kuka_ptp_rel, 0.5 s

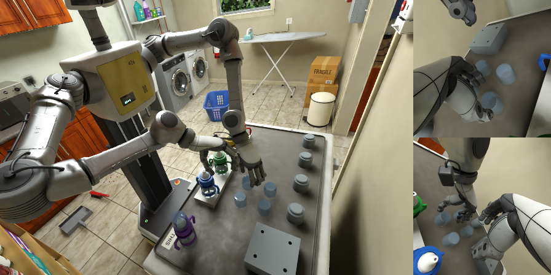R joints 60 60 -78 128 19 -60 60, 617 -132 198, 30 -9 -95, 79 58 19, 60, tips 12 13 134, 25 89 135, 7 90 135, -11 90 132. L joints 99 23 -137 89 11 -17 129, 668 -38 72, -1 -1 -100, -83 56 1, 60, tips 12 -13 134, 25 -89 135, 6 -89 135, -12 -90 131. Torso joints 825. Base. Camera 853 -501 658, -48 64 -60, 86 49 -16

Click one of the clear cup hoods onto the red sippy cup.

R: PTP_REL {A1 4.17, A2 6.19, A3 3.60, A4 -10.64, A5 26.61, A6 4.83, A7 -0.59}
R: GRIP(60.6)
L: PTP_REL {A1 -2.85, A2 -1.39, A3 9.31, A4 5.09, A5 23.84, A6 -23.94, A7 -2.02}
L: GRIP(60.2)
